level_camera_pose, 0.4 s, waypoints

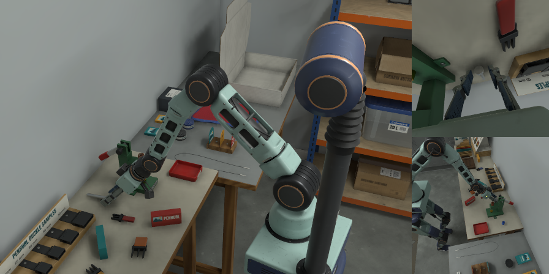R -328 1093 1212, -61 76 22, -34 0 -94, 46. Base. Camera 1121, 0 57 82, 100 -1 0
R418773553439576522466500406046 B500500500

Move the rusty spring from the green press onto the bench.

R419771553
